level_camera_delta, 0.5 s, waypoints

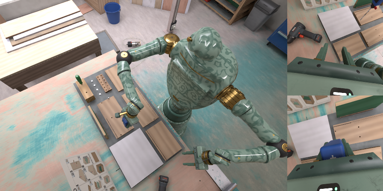R -75 962 285, -29 94 -19, -55 -1 83, 42. L 269 937 75, -64 77 2, 3 -1 100, 45. Base. Camera 1183, 3 89 45, 100 -4 0

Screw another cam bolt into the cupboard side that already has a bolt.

R500506500500501499490 L500500500 B500500499
